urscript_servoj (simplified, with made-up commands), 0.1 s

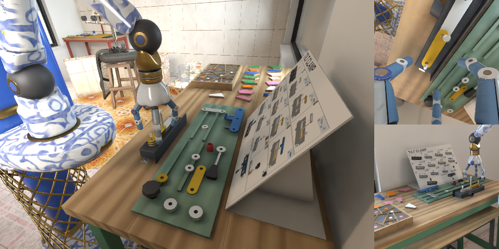R joints 3 17 13 119 -5 46 13, 431 61 939, -2 0 -100, 100 1 -2, 97, tips 0 -61 147, 48 28 147, -46 27 146. Torso joints 522. Base. Camera 704 -356 1246, -34 79 -52, 93 36 -6
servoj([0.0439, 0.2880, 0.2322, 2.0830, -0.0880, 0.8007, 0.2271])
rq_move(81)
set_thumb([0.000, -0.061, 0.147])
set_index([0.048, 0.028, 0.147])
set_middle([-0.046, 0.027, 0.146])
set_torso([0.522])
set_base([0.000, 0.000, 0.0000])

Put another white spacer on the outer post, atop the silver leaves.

servoj([0.0748, 0.3442, 0.2118, 2.0066, -0.0991, 0.8134, 0.1833])
rq_move(113)
set_thumb([0.000, -0.053, 0.147])
set_index([0.038, 0.022, 0.145])
set_middle([-0.036, 0.021, 0.144])
set_base([0.000, 0.000, -0.0003])
